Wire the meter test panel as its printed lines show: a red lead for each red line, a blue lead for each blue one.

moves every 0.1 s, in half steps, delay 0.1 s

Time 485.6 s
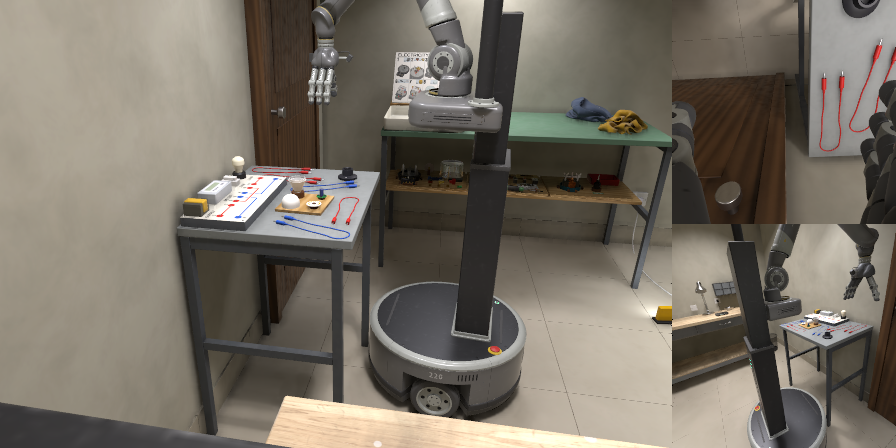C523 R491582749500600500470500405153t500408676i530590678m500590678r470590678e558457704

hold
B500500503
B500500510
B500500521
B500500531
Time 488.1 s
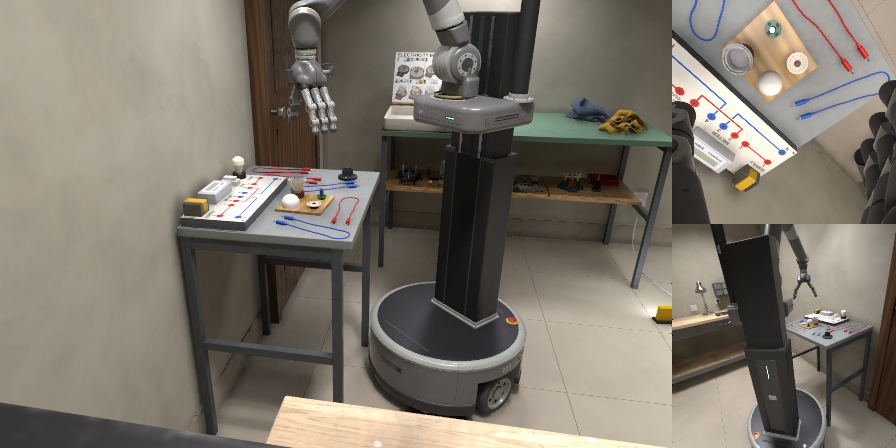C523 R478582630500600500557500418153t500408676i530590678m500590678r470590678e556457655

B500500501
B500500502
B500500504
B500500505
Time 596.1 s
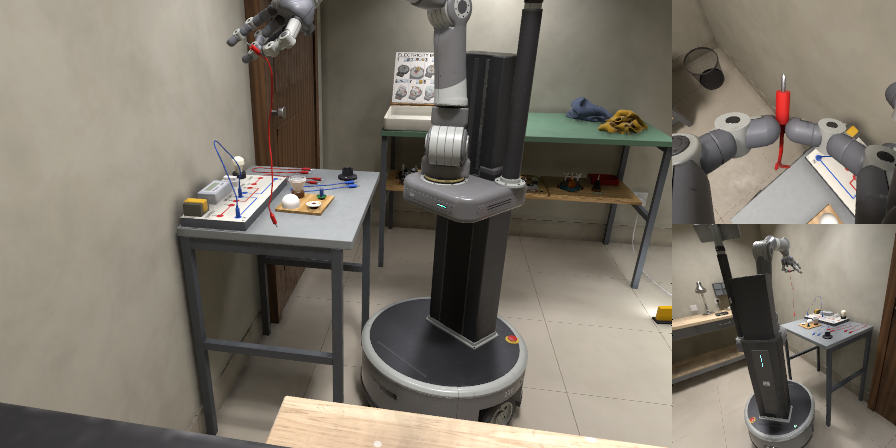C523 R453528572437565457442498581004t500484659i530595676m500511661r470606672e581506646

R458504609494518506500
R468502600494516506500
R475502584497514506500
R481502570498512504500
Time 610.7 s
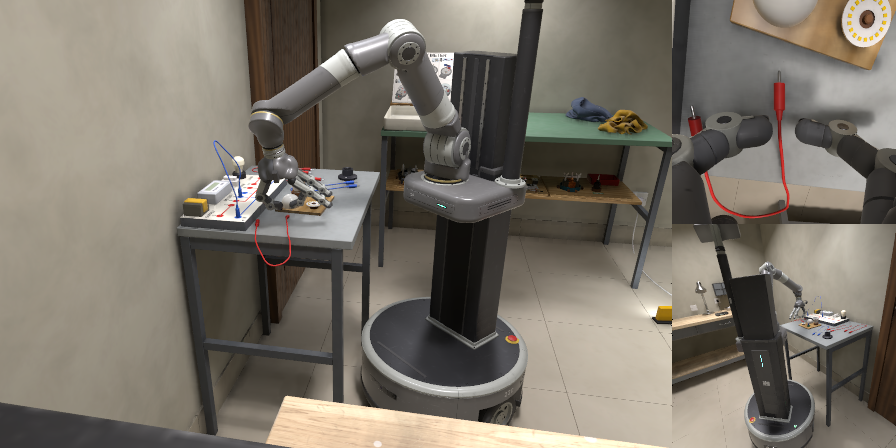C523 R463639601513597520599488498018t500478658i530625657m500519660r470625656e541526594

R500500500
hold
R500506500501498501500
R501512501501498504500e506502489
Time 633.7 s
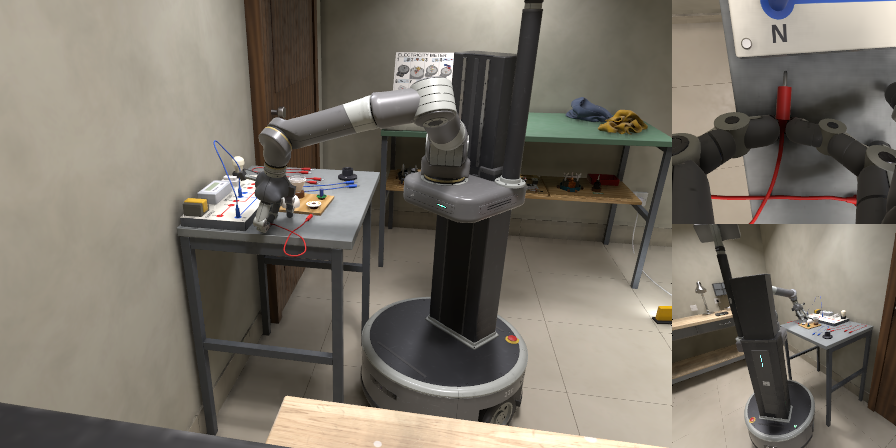C523 R450648589481596520532487594006t500483658i530594676m500512661r470596675e556556556

Rt500496500i500515492m500506500r500511494
Ri500521488r500522486
Ri500519488r500520487
Ri500515489m500500499r500515489
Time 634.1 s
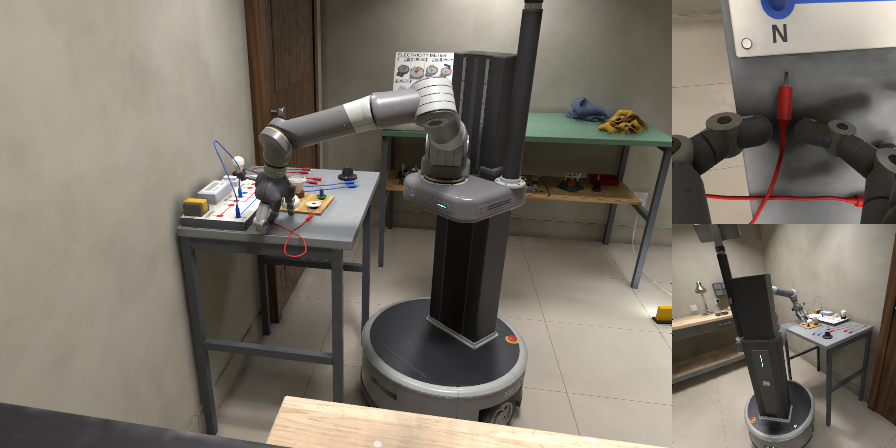C523 R449648589481596520532487594018t500478658i530612667m500520661r470613666e556556556

Ri500509493r500507494
Rr500503497
R499502501i500503498r500504496
R494506503496500501500
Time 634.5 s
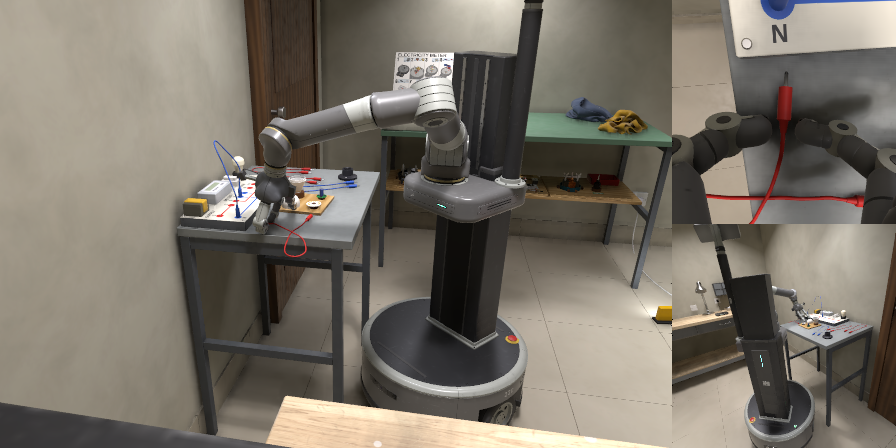C523 R449648589481596520532487594018t500478658i530623658m500519660r470621661e556556556

R494508503
Rr500503497
hold
Rt500501499
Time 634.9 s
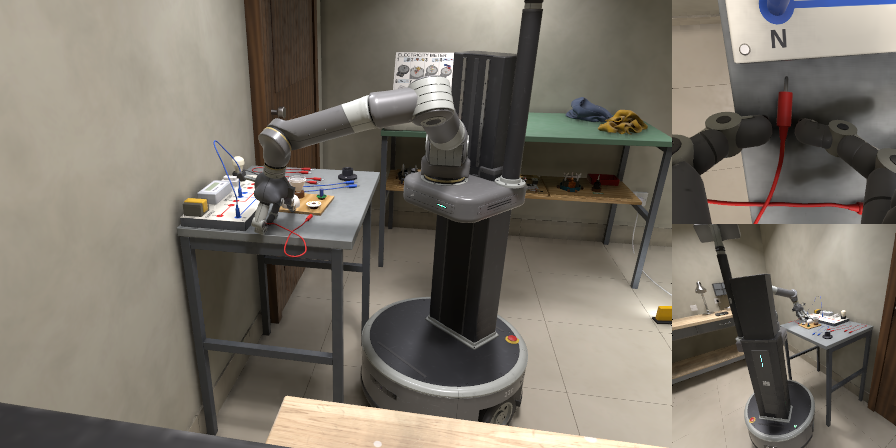C523 R449649590481596518532489594018t500478658i530625657m500519660r470621661e555555556

Rr500503497
hold
R499500501t500503500m500497500r500505496
R496496501t500505500m500495500
R494490503
R494492503t500504500m500495500
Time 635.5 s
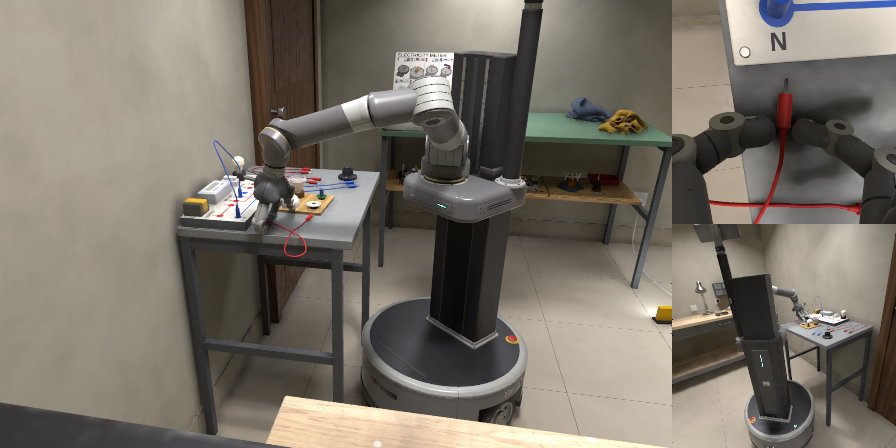C523 R448649590481596518532489594011t500481658i530625657m500516660r470622660e554555556

Rt500503500m500495500
R500500500t500500499m500498499
Rt500501498i500497503m500495497r500499501
Rt500503497i500492506m500492495r500494505
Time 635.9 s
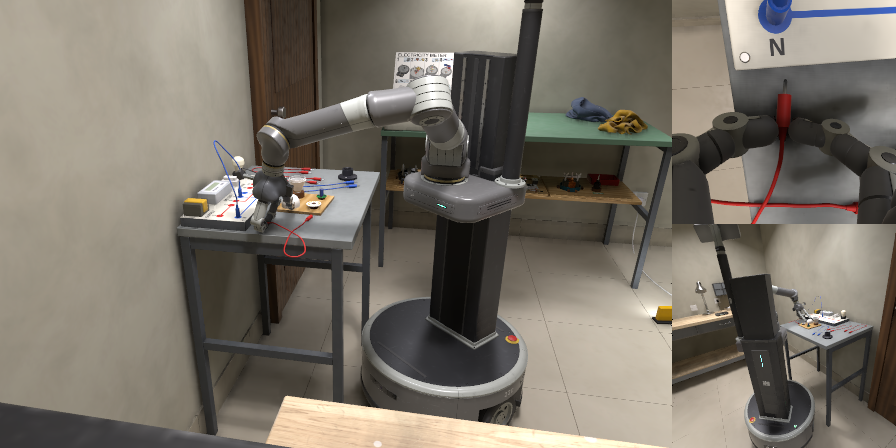C523 R448648590481596518532489594008t500483658i530624657m500514660r470623659e554555557

Ri500491507m500493496r500491507
Rt500505498i500492506m500492496r500491507
Ri500492506r500492506
Rt500505498i500492505r500492505
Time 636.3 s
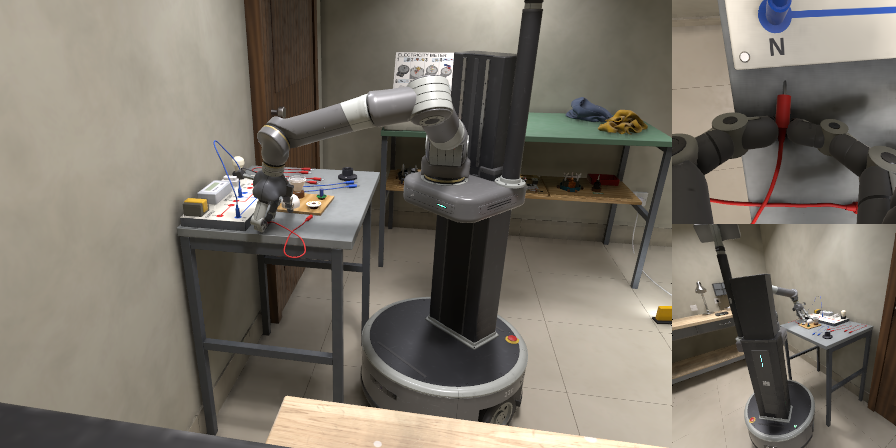C523 R448648590481596518532489594006t500483657i530614665m500512659r470614666e554555557

Ri500492505r500493504
Ri500492505r500495503
Ri500492505r500493504
Rt500504498i500494503m500494497
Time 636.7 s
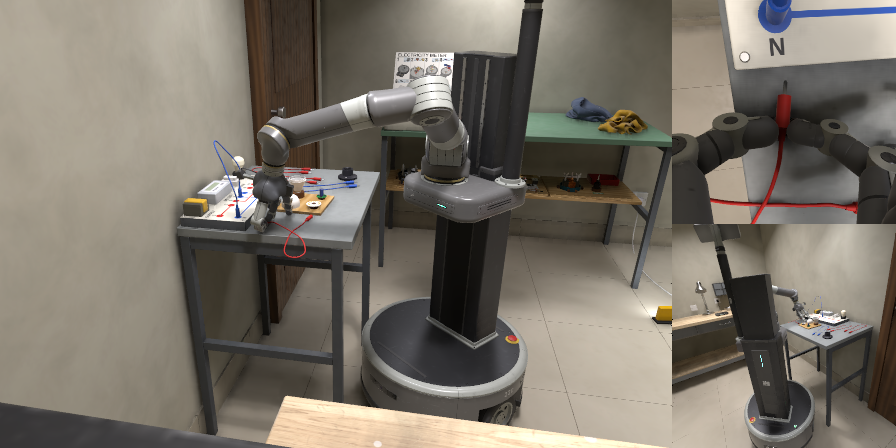C523 R448648590481596518532489594006t500483657i530604672m500513659r470605671e554555557

Rt500502499i500501499m500498499r500499500
Rt500499500i500505497m500501500r500504497
Rt500498500i500506497m500502500
Rt500496500m500503500
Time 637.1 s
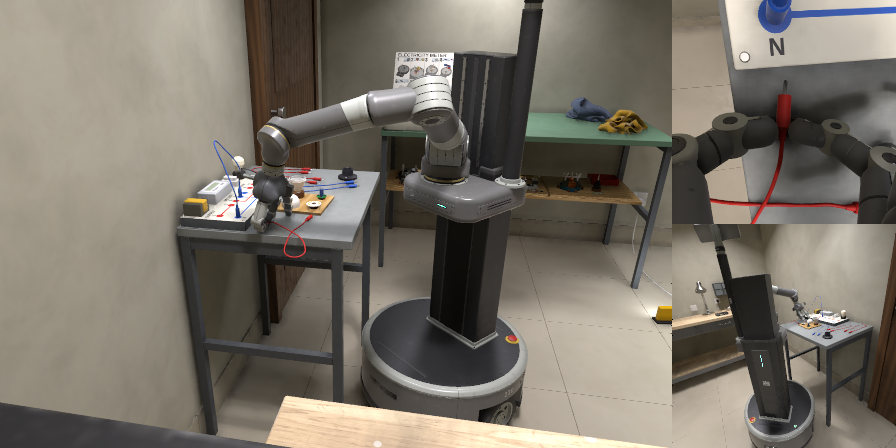C523 R448648590481596518532489594009t500483657i530604672m500514660r470604672e554555557

Rt500496500m500503500
Ri500502498m500503500r500503499
Ri500510493m500503500r500510494
Ri500513490r500513491
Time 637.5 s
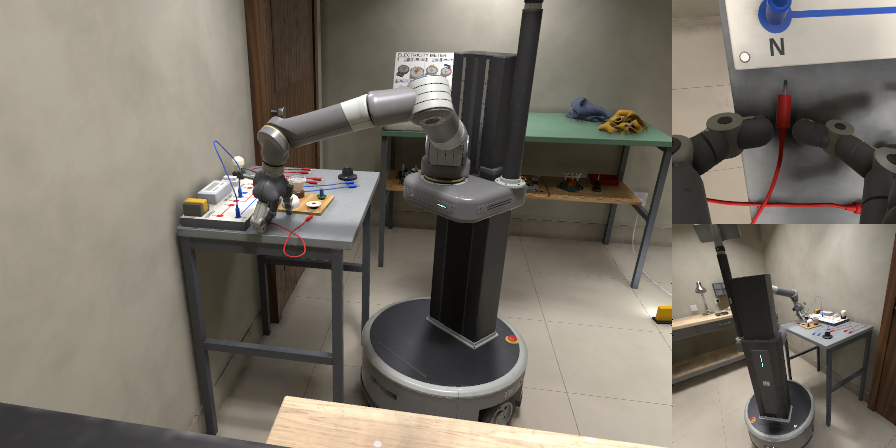C523 R448648590481596518532489594016t500479657i530607670m500517660r470608669e554555557

Ri500513491r500512491
Rt500500501i500509493r500509493
Rr500506495
Ri500501498
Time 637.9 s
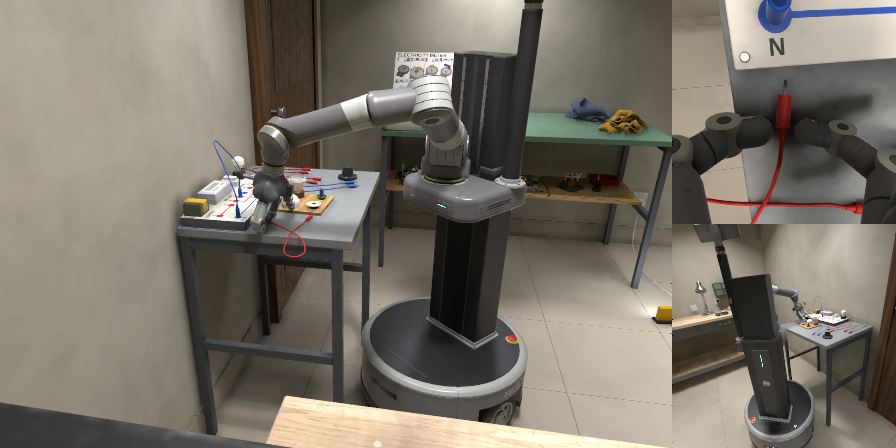C523 R448648590481596518532489594018t500478658i530623659m500519660r470622659e554555557

R503494497i500504496
R504488496r500501499
R504490499i500505496
Ri500505496
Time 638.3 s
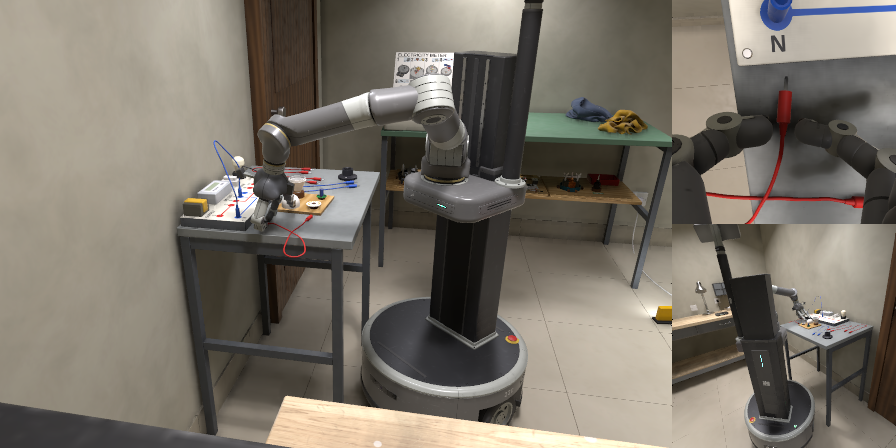C523 R448646590480596518532489594018t500478658i530621660m500519660r470624658e555554557

Ri500503497
hold
Rt500504500m500497500
R499504501t500505500i500502498m500495500
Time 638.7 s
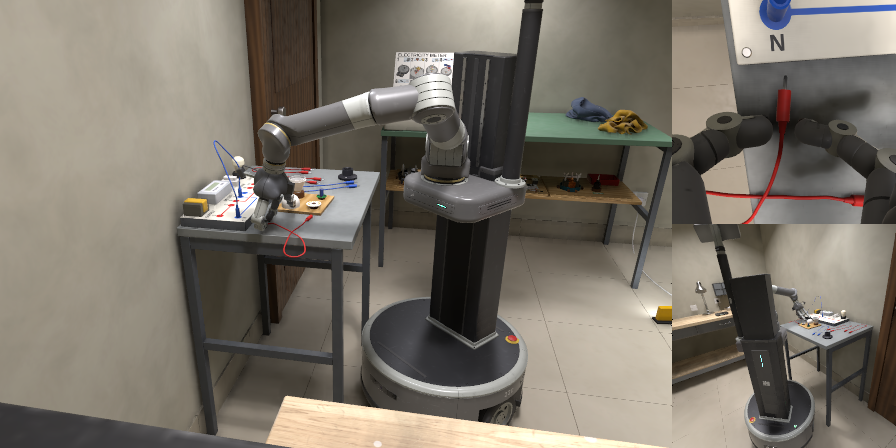C523 R448646590481596518532489594017t500479658i530622659m500519660r470623658e555554557

R496506501t500505500
R497506500t500504500m500495500
R500502500t500504500m500495500
Rt500504500m500495500
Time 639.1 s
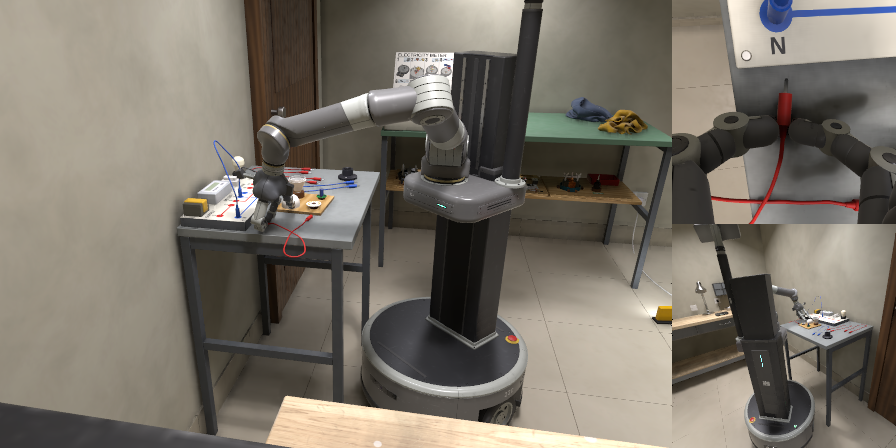C523 R448647590481596518532489594007t500484658i530622660m500513660r470623658e554555557

Rt500499500m500499500
Rt500501498i500502498m500497497r500501499
Rt500503497i500498501m500494496r500497502
Rt500505496i500494505m500492495r500493506
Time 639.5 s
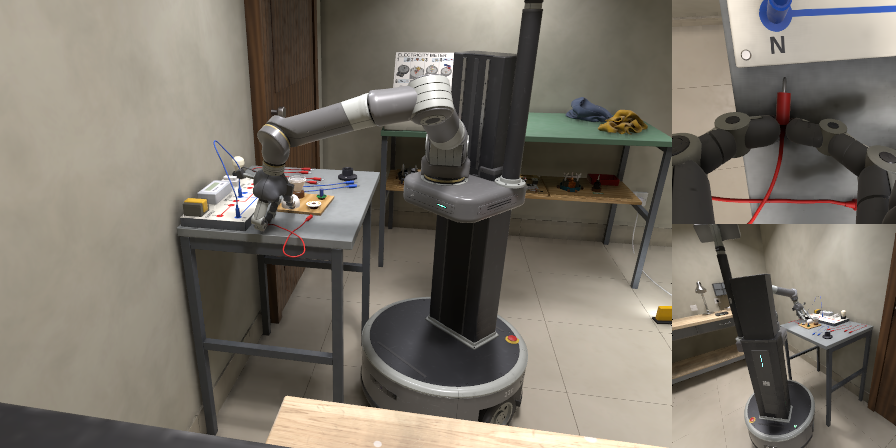C523 R448647590481596518532489594004t500484658i530621660m500512660r470623659e554555557

Rt500505497i500493506r500491507
Rt500506497i500494504r500493505
Ri500495503r500494504
Ri500495503r500494504
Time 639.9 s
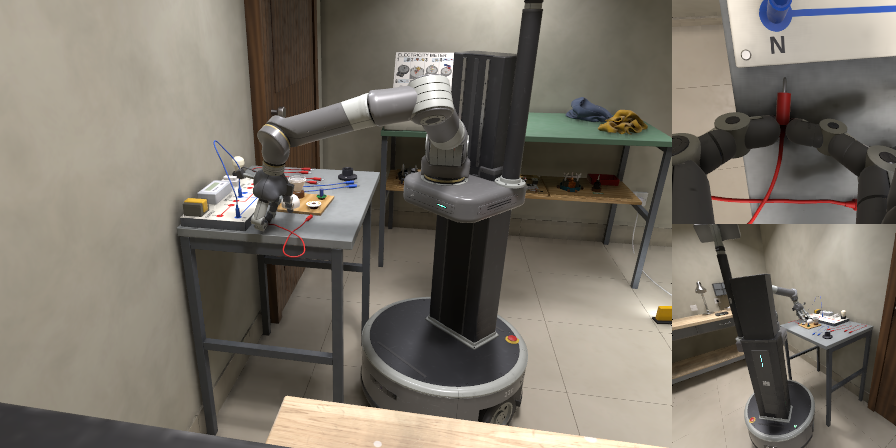C523 R448647590481596518532489594004t500484658i530611668m500512660r470611668e554555557

Ri500493504r500493504
Ri500492505
Rt500506496i500493504m500490495r500495502
R500492500t500508495i500495502m500487493r500495502
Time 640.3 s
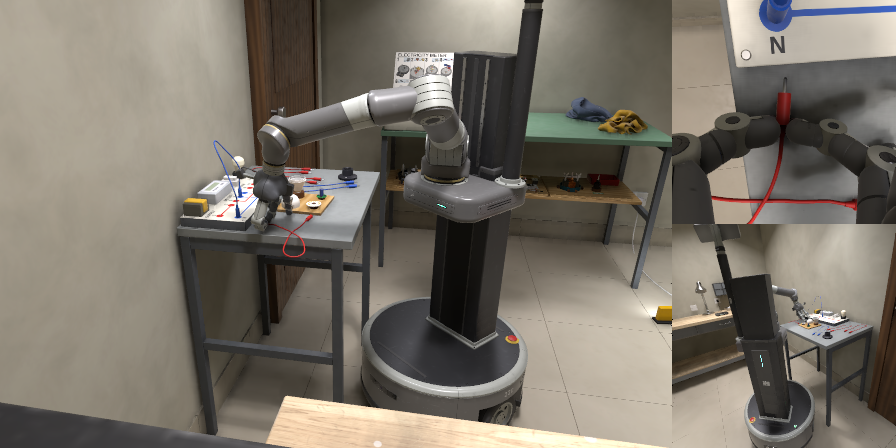C523 R448647590481596518532489594004t500485658i530603673m500512660r470604672e554555557

R500486500499500499500i500497501r500494503
R499484501496500493500t500509495i500497501r500493503
R496488501496500484500i500495502
R494490503495502477500
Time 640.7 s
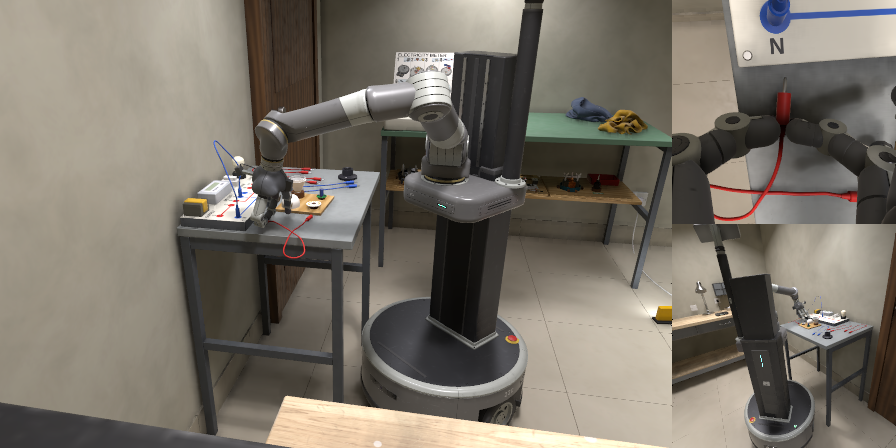C523 R448644590484597516531489594004t500485658i530598675m500512660r470596675e553553558

R494488503492502474500
R494486503492500472500
R494486503492502469500
R493486501491502470500
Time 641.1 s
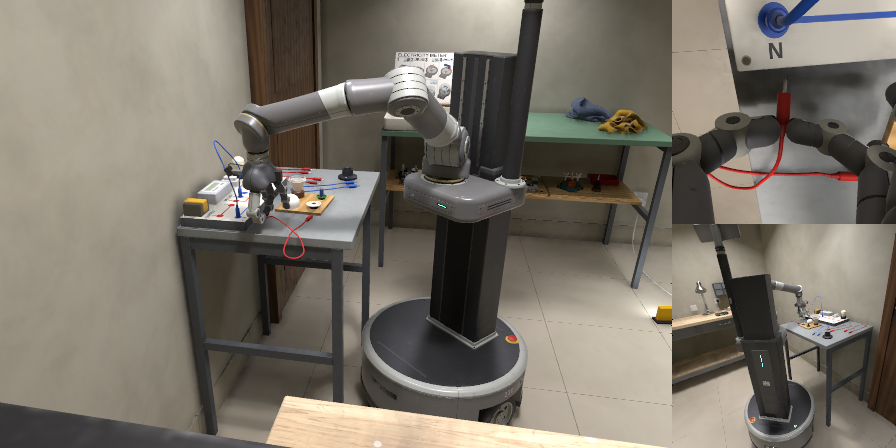C523 R447642590505599511530488595004t500485658i530595676m500512660r470595676e541551566

R493486501489502471500
R494488503492502474500
R497490503493500479500
R499494501496500487500
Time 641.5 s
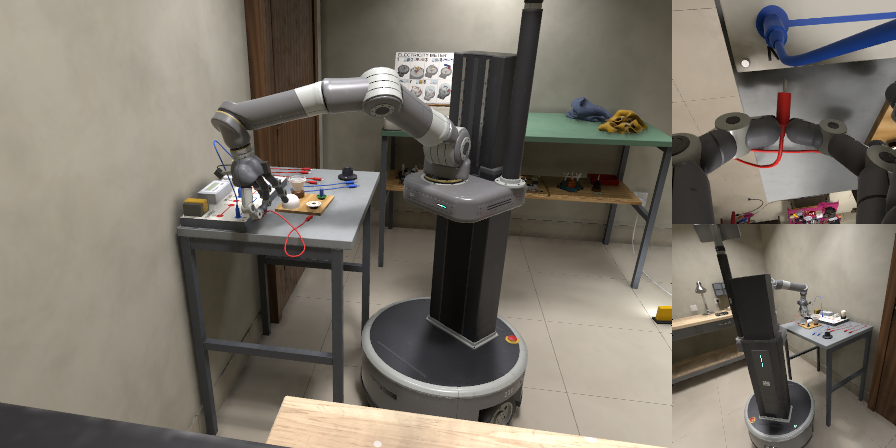C523 R446639591525597505529487595004t500485658i530595676m500512660r470595676e527553575

hold
hold
hold
R500500500
hold
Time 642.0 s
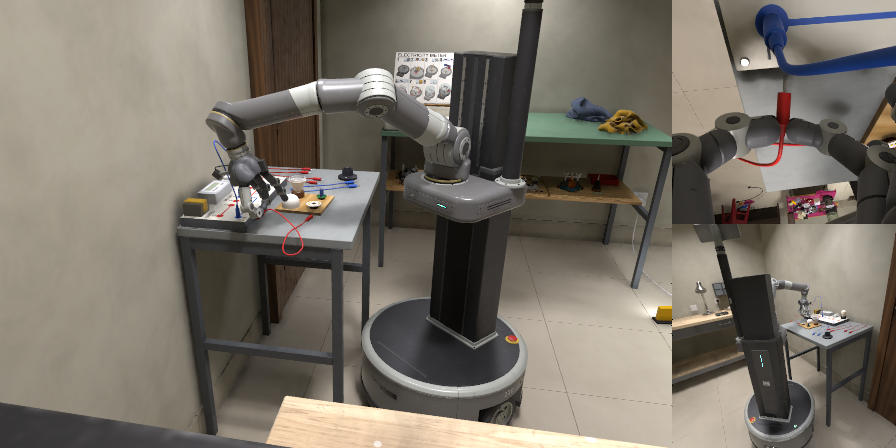C523 R446638591528596504528487595004t500485658i530595676m500512660r470595676e523554578

R497502500t500510494m500485492
R496504501499500501500
R491504503
R487500504m500485491
R483498502
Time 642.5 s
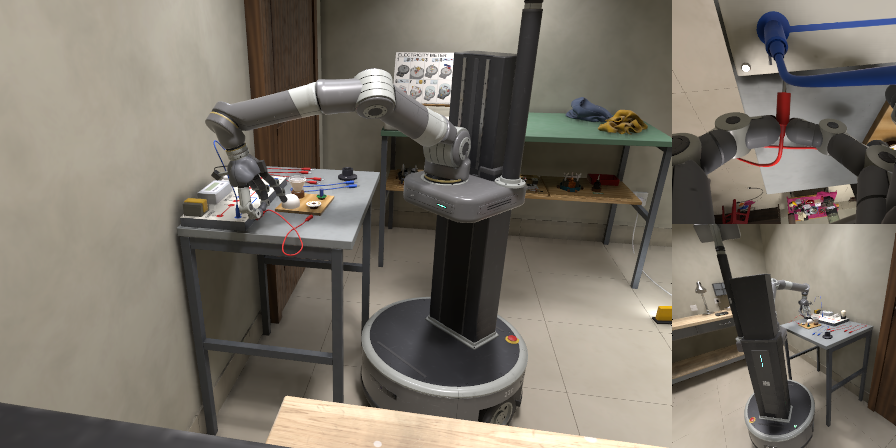C523 R445639591528596504528488595004t500485658i530595676m500512660r470595676e522554578

R483490502
R484486504
R482486504
R477490505
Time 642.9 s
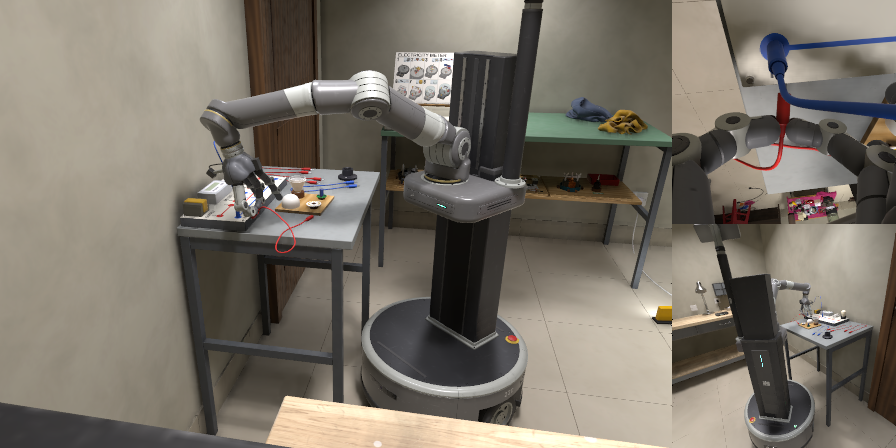C523 R442637592528596504528488595004t500485658i530595676m500512660r470595676e520556581

R479492507
R480494505
R483498505
R487500504
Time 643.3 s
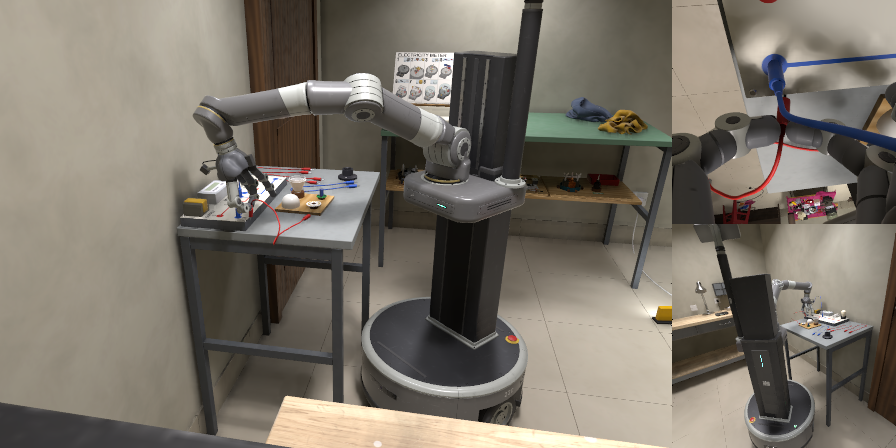C523 R437635593528596504528488595004t500485658i530595676m500512660r470595676e515558584

hold
hold
hold
hold
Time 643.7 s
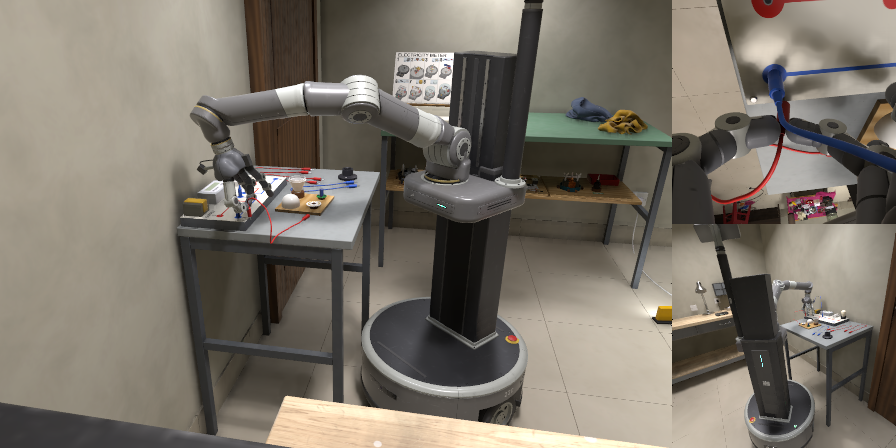C523 R435635593528596504528488595004t500485658i530595676m500512660r470595676e514559585

hold
R503496500t500513492i500501500m500481488r500501500
R504490499t500518488i500502499m500472481r500502499
R504486499t500520486i500501500m500470478r500501500
R501480499
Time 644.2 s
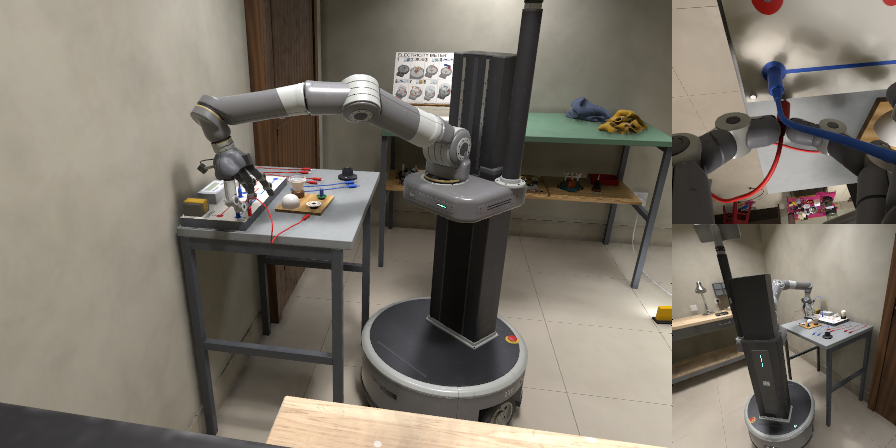C523 R436634593528596504528488595004t500485659i530596676m500512660r470596676e515558585

R500466500t500521486i500499500m500469477r500499501
R500452503
R496444510500506500500
R487446518499512501500
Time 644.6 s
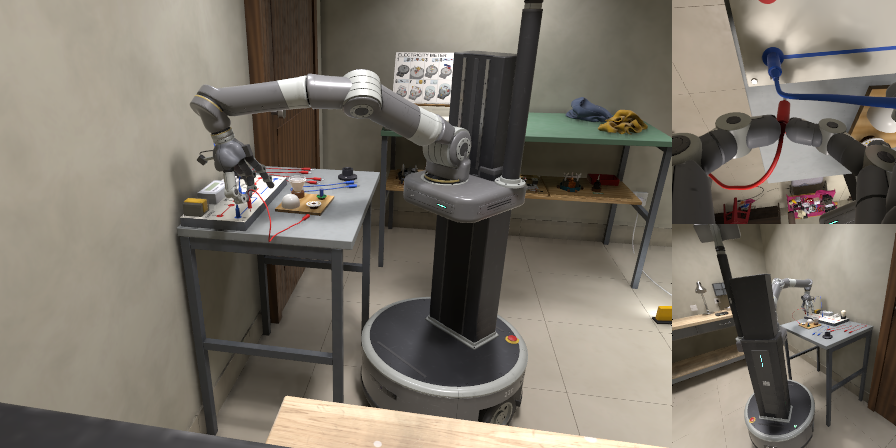C523 R436627593528596504528488595003t500485659i530595676m500511661r470596676e515555587

R476460536497524506500
R465476553496536507500
R453492570494546508500
R446508579493552510500e464520540
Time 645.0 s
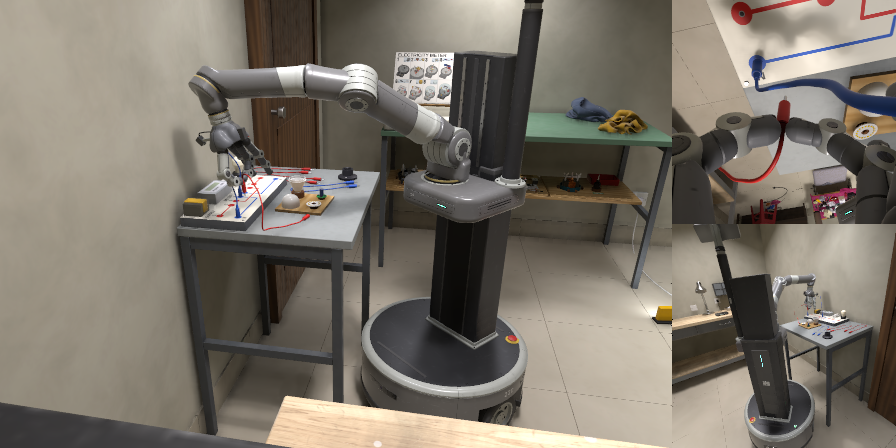C523 R431618601524597497546491589003t500485659i530595676m500511661r470595676e512553593

R453524572491548508500e467526532
R462536556493538504500
R476544536494526503500
R487544521497514503500
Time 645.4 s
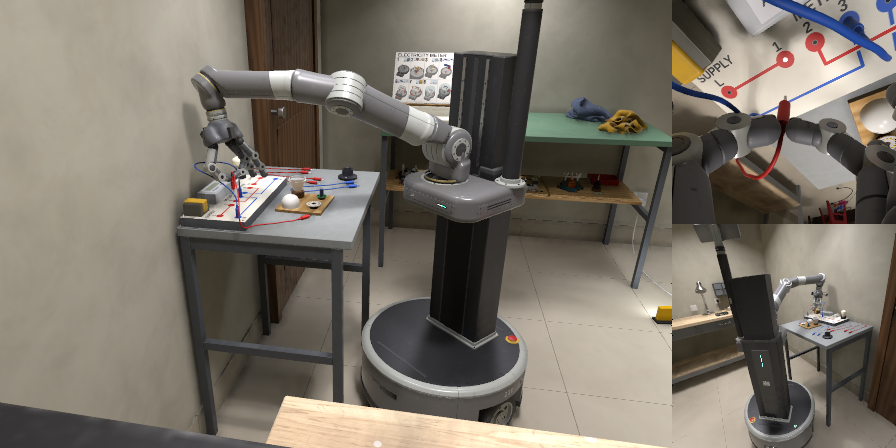C523 R421622616517597485574498567003t500485659i530595676m500511661r470595676e505559602

R494532508500506503500
R497520503
R501510499
R501502499
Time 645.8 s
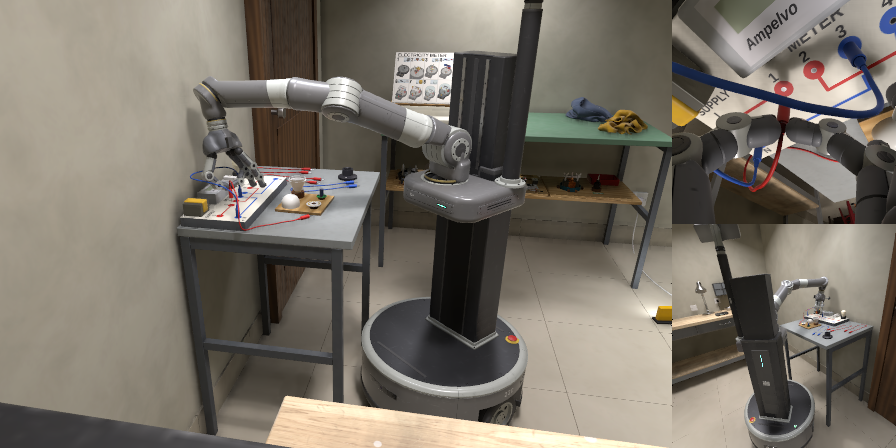C523 R418630618514597482578500562003t500485659i530595676m500511661r470595676e503562602

hold
hold
hold
R501502501499500501500
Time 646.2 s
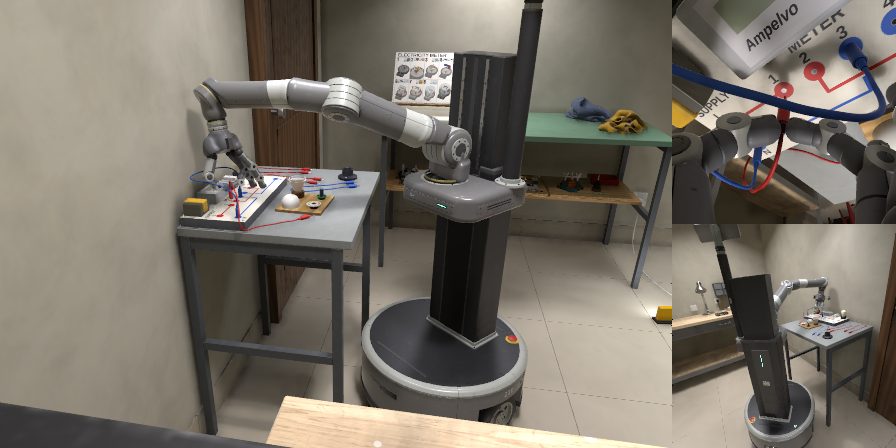C523 R419630618514597483578500562003t500485659i530595676m500511661r470595676e503562601

R500504503494500503500
R500506503493500504500
R500506503496500504500
R500508500497500503500
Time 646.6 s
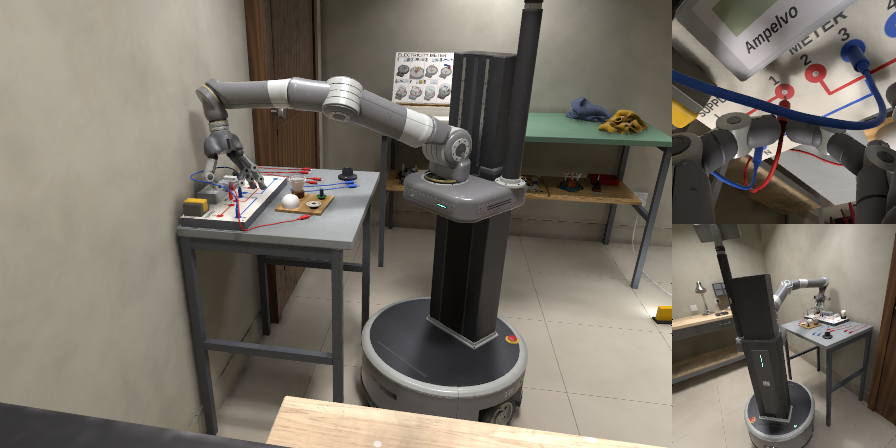C523 R419631619512597479578503562003t500485659i530595676m500511661r470595676e504561601

R500510500
R500510500
R500508500
hold
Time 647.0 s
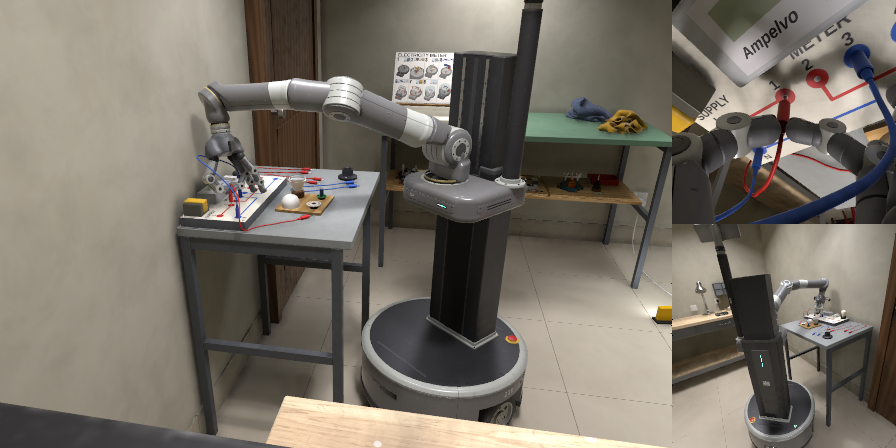C523 R418633619511597478578505562003t500485659i530595676m500511661r470595676e504561601

hold
hold
R500508500501500499500
R499514501502500496500
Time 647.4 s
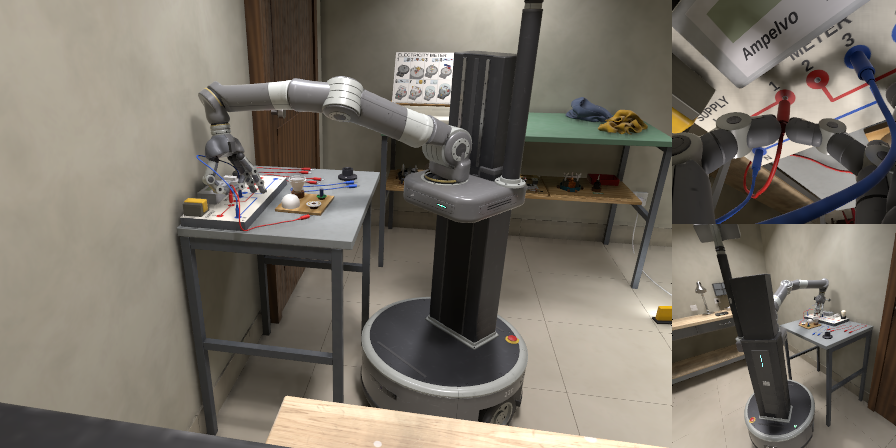C523 R418633619511597478578505562003t500485659i530595676m500512661r470595676e504561601

R499516501503502494500
R499516501504502496500
R500520500504500496500
R500522503
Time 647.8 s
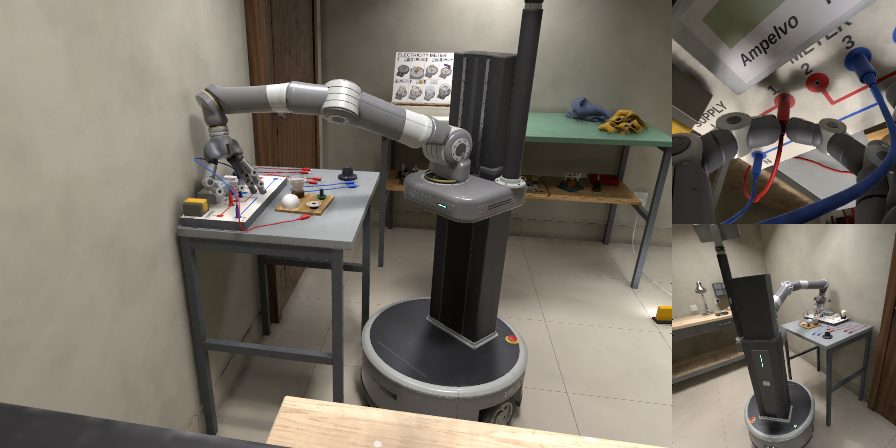C523 R418635619513597480579502562004t500485659i530595676m500512661r470595676e502563601

R500522503
R500522500501500499500
hold
R500522500
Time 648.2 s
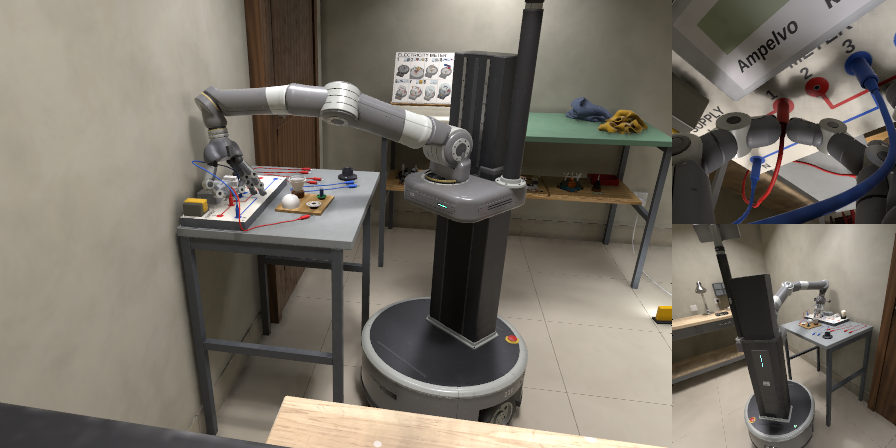C523 R418636619514597481579501562004t500485659i530595676m500512661r470595676e502565602

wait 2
R500510500t500519487i500502499m500471479r500502499
R499500499500500500500t500509493i500512494m500484489r500514492
R499498499t500498498i500522487m500501497r500519489
Rt500493500i500521487m500508499r500524484
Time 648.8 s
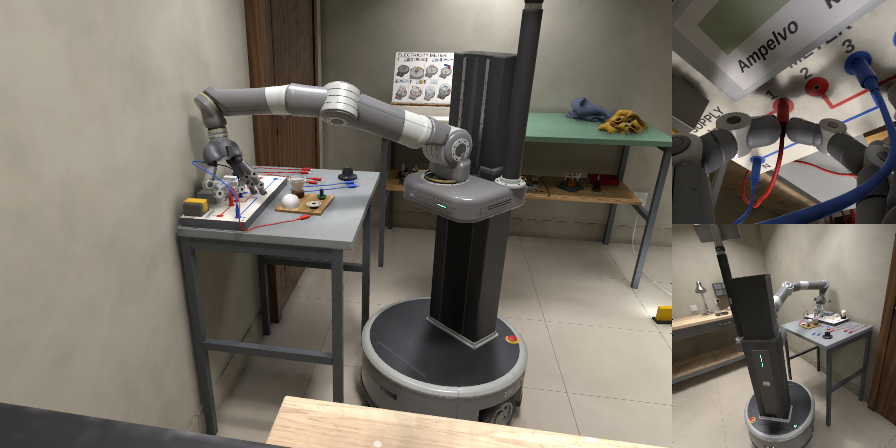C523 R418636619514597481579501562004t500485659i530602672m500512661r470603672e502564602

R500488500t500492500i500515490m500509500r500517488
R500478500t500494500i500510492r500511491
R500460500t500498499i500506495m500502500r500504496
R500444500
